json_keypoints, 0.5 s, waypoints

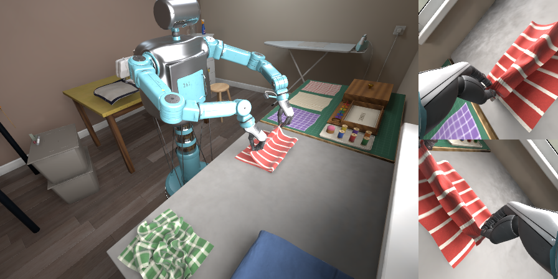R 557 -59 871, -22 0 -98, 95 21 -21, 0, tips 18 45 122, 22 55 126, 7 48 122. L 572 217 865, -21 0 -98, -96 21 21, 0, tips 18 -44 123, 22 -56 126, 4 -48 122. Base. Camera 899 -736 1461, -55 60 -58, 77 64 -7
{"right": {"points": [583.1, -58.3, 988.4, 547.3, -60.9, 873.5, 566.4, -56.7, 869.2], "thumb": [18.2, 44.8, 122.3], "index": [22.0, 54.7, 126.3], "middle": [7.2, 48.0, 122.2]}, "left": {"points": [597.2, 217.9, 982.5, 562.1, 219.5, 867.3, 581.3, 215.4, 863.1], "thumb": [18.1, -44.0, 122.6], "index": [22.3, -56.4, 126.0], "middle": [3.8, -48.1, 122.4]}, "base": [0.0, 0.0, 0.000]}

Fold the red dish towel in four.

{"right": {"points": [568.8, -58.6, 950.4, 510.4, -60.9, 845.1, 528.2, -56.7, 837.0], "thumb": [20.5, 78.0, 102.1], "index": [18.6, 25.7, 110.6], "middle": [5.2, 40.8, 118.0]}, "left": {"points": [584.4, 217.5, 948.8, 526.3, 219.1, 843.3, 544.2, 215.0, 835.3], "thumb": [21.2, -77.9, 101.7], "index": [18.6, -28.1, 111.2], "middle": [5.2, -41.3, 117.7]}, "base": [0.3, 0.0, 0.000]}
